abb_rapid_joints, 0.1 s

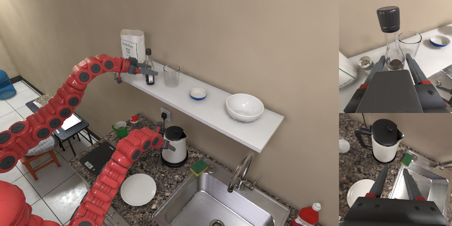R joints 42 19 -36 14 -40 -30 161, 779 -149 274, 56 2 -83, 28 -94 18, 45. L joints 14 33 -10 9 18 -23 -11, 901 59 595, 85 -35 -40, -38 -93 0, 60. Torso joints 873. Camera 210 -644 1161, 57 49 -65, 65 -76 0
T_ROB_R: MoveAbsJ [41.7,18.5,-35.7,13.6,-39.8,-29.9,160.7], vmax, fine, tool0;
T_ROB_R: g_MoveTo 44.6;
T_ROB_L: MoveAbsJ [13.7,33.1,-9.6,8.9,18.2,-23.0,-10.6], vmax, fine, tool0;
T_ROB_L: g_MoveTo 59.6;
Set_torso [872.7];

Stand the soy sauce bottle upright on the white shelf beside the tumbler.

T_ROB_L: MoveAbsJ [13.8,33.0,-9.6,9.2,18.1,-23.3,-10.5], vmax, fine, tool0;
T_ROB_L: g_MoveTo 69.6;
